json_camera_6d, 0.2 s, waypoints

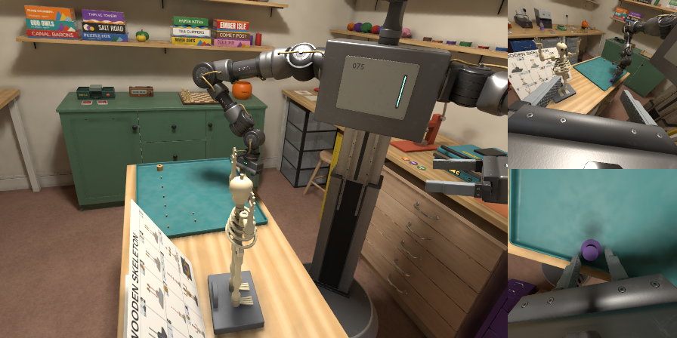R -36 71 1299, -19 92 33, -75 -36 56, 45. L 363 11 610, -82 -5 57, 55 -34 76, 110. Base. Camera 726, 8 -89 -45
{"right": {"position": [-0.036, 0.071, 1.299], "rotation": [-0.636, 0.140, -0.758, -0.747, -0.355, 0.561], "gripper": 0.045}, "left": {"position": [0.363, 0.011, 0.610], "rotation": [-0.158, -0.937, -0.311, 0.555, -0.345, 0.757], "gripper": 0.110}, "base": [0.000, 0.000, 0.000]}

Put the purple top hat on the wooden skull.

{"right": {"position": [-0.037, 0.077, 1.301], "rotation": [-0.638, 0.137, -0.758, -0.747, -0.349, 0.565], "gripper": 0.045}, "left": {"position": [0.363, 0.011, 0.610], "rotation": [-0.158, -0.937, -0.311, 0.555, -0.344, 0.758], "gripper": 0.110}, "base": [0.000, 0.000, 0.000]}
